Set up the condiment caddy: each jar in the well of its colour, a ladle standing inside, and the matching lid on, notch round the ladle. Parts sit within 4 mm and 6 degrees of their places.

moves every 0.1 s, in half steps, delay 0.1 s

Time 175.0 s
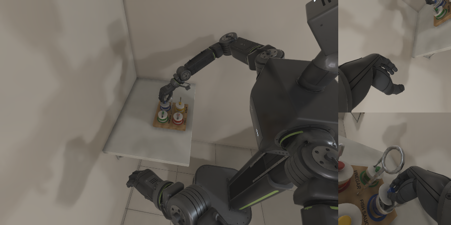C550 R495676421482598489415479451011t512526604i518550606m503549605r489543602l477545591e585605462 L481628284459591494557521421036t513485605i517436605m504437605r490436602l477434592e561590211

R504500511
R507502513
R506504511
R506504509
R505506507
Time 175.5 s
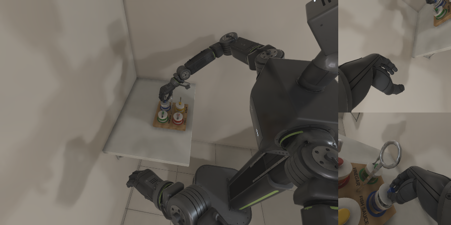C550 R496676423482598490415480452011t512526604i518550606m503549605r489543602l477545591e585605462 L481628284459591494557521421036t513485605i517436605m504437605r490436602l477434592e561590211

R505508503t503508498
R502510502
R502510500
R502508500
hold
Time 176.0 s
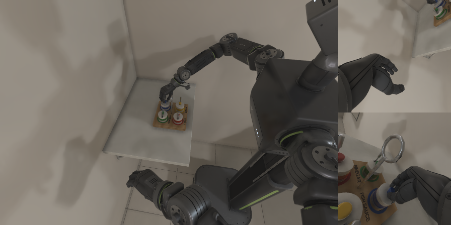C550 R496678424482598490415480452011t513526604i518550606m503549605r489543602l477545591e585606462 L481628284459591494557521421036t513485605i517436605m504437605r490436602l477434592e561590211

R502498500
hold
hold
Rt501508498m500500501
hold
hold
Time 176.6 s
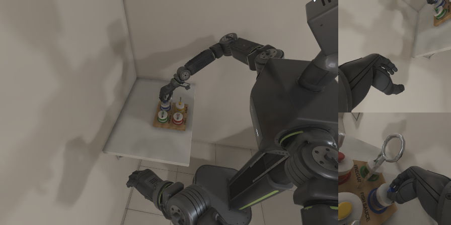C550 R496678425483598490415480452011t513527604i518550606m503550605r489543602l477545591e585606462 L481628284459591494557521421036t513485605i517436605m504437605r490436602l477434592e561590211

Rt500506498i500494498
R504498499t500502500i500498500
R504496499t501499500i500501500m500500499r500501500l500501500
R502494500t501499500i500501500m500501500r500502500l500502500
R502484500t501498500i500502500m500503500r500503500l500503500
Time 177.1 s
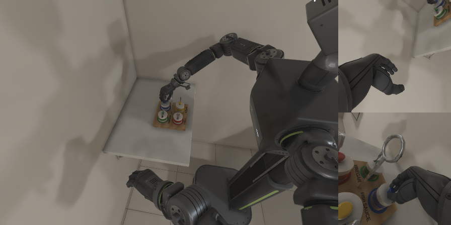C550 R496678424482598490415480452012t513526605i518551607m503550606r489544602l477545591e586606462 L481628284459591494557521421036t513485605i517436605m504437605r490436602l477434592e561590211

R502470500t500498500i500503500m500503500r500503500l500503500
R502448500t500495500i500507500m500507500r500507500l500506500
R502432500t500490500i500511499m500511500r500513500l500512501
R502434498m500510500l499512501
R502446500t500495500r500509500l499512500
